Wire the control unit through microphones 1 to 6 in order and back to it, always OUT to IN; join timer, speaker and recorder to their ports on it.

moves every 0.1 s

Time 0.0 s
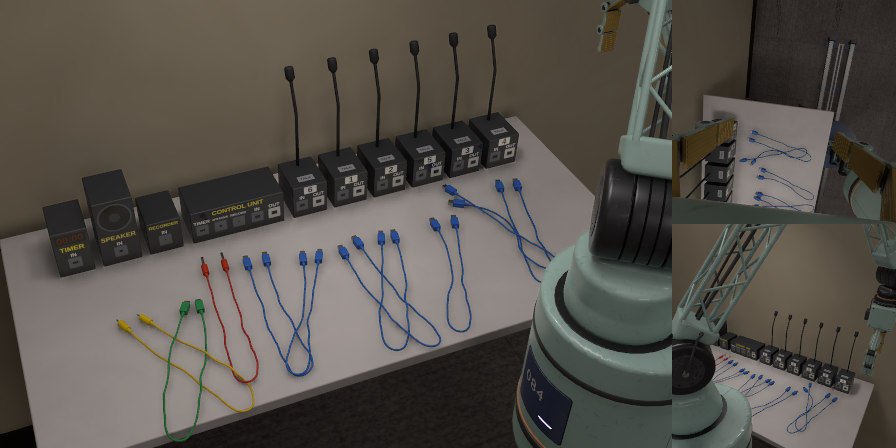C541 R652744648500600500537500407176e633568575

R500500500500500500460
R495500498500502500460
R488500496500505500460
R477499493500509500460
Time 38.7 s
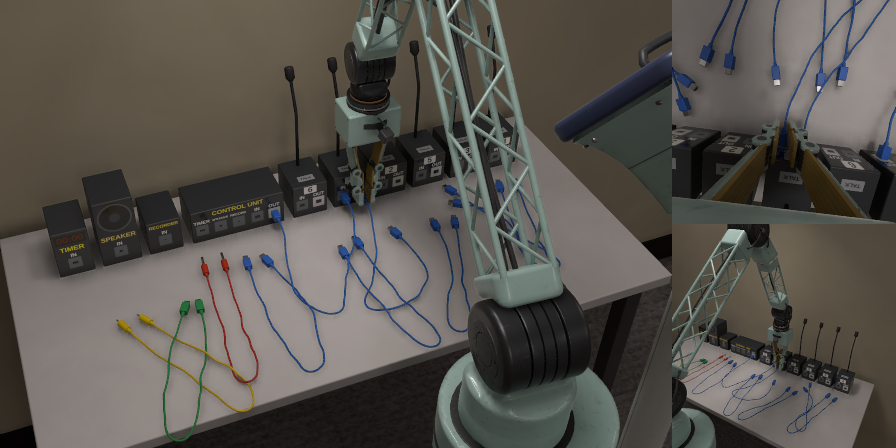C541 R518819643499600500407499462014e538635582

hold
hold
R500500499500500500516
hold
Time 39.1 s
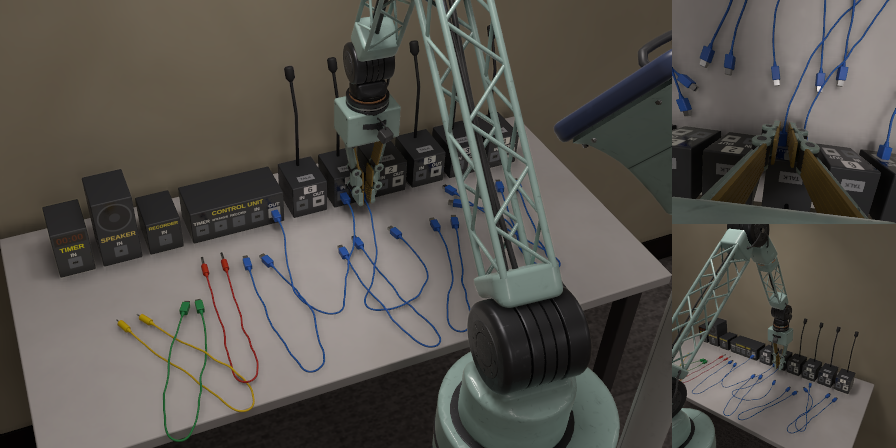C541 R518819643500600500407500462014e538635582

hold
hold
hold
hold
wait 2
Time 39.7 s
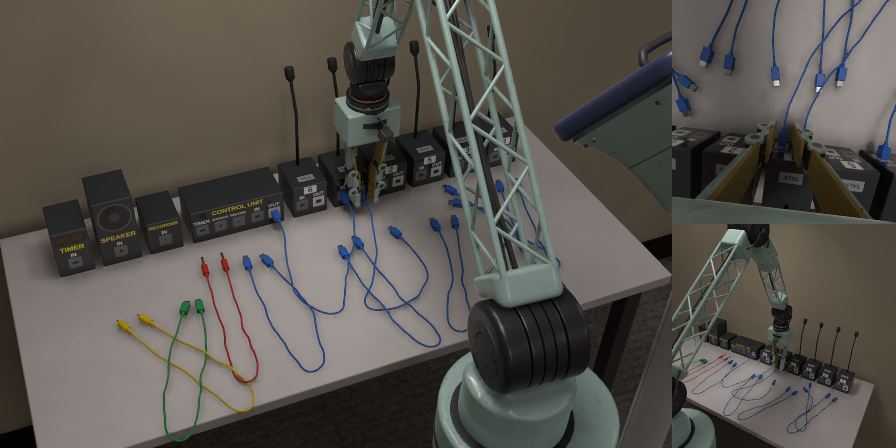C541 R518819643500600500407500462030e538635582

R501492498
R504484495500499500490
R511479485500495500500
R519481476500490500500
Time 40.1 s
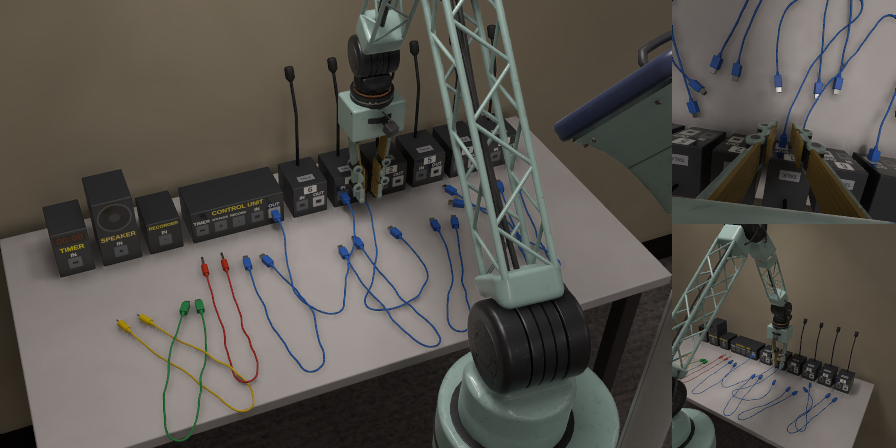C541 R521813639500600500409500458023e540630578

R526490468500488500500
R529498467500488500500
R524503473499490499500
R517501481499493499500
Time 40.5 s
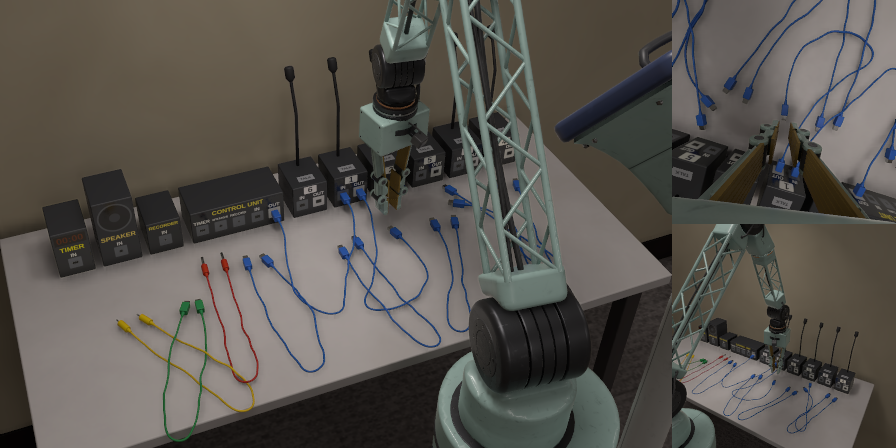C541 R531811627499600501417500444020e547624571

R508501491
hold
hold
R500500500499500499500
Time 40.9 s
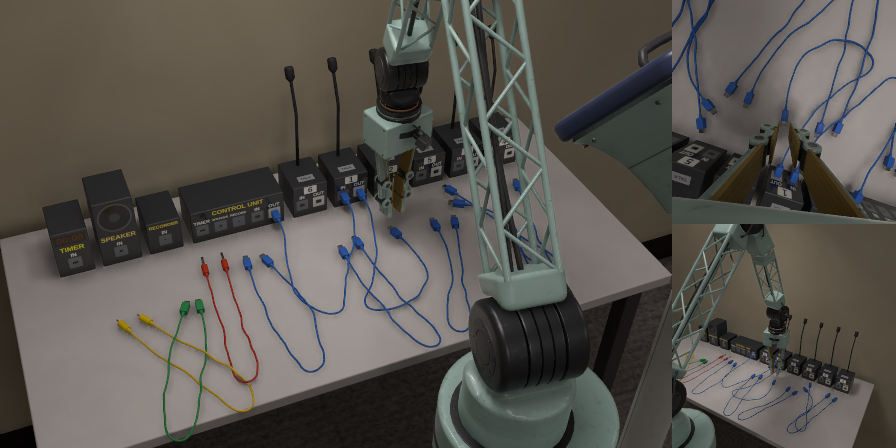C541 R533811625500600501418500443020e548623571

hold
hold
hold
R504503494
R508508488
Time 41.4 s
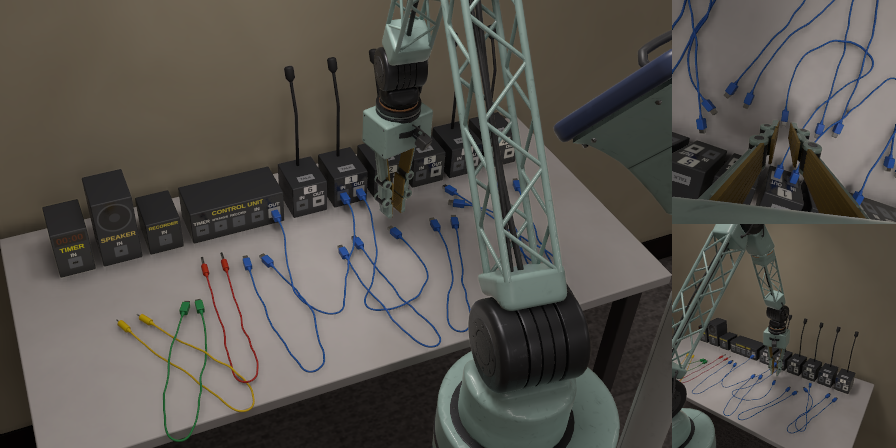C541 R533812624500600500418500443020e548623571

R509520487
R507530490500499500500
R504530495
R501522497
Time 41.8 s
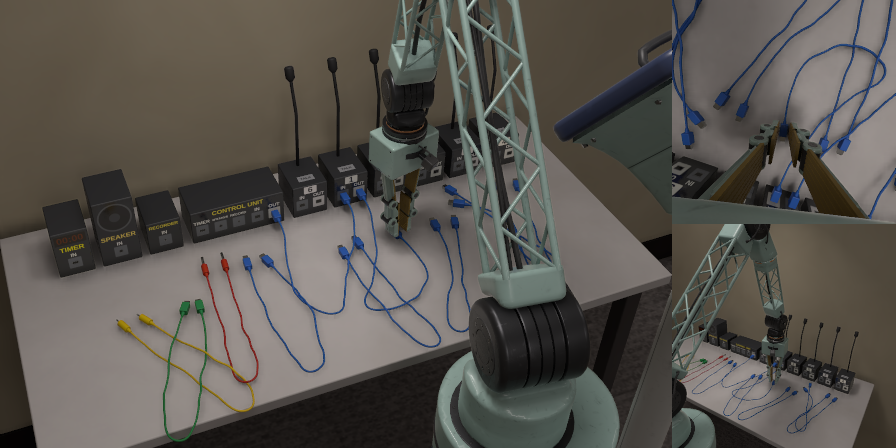C541 R536822620500600500418500442020e547628577

R500511499
R500505500
hold
R499499501500500500479
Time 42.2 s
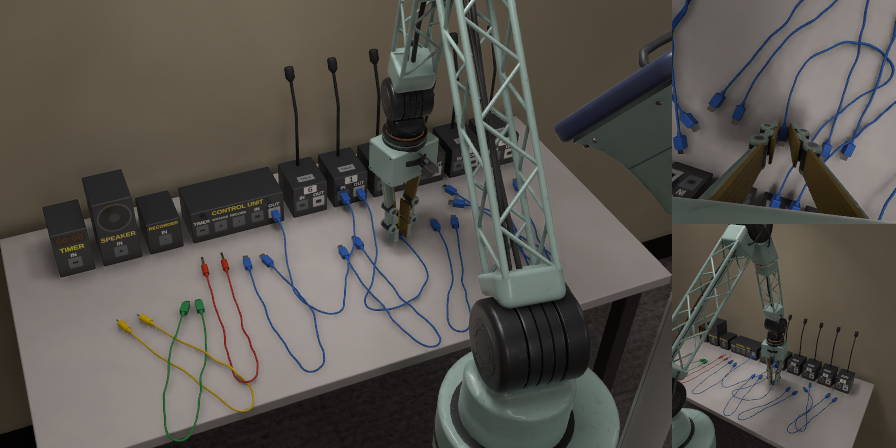C541 R536825620500600500418500442020e547630579

hold
R500500500
hold
hold
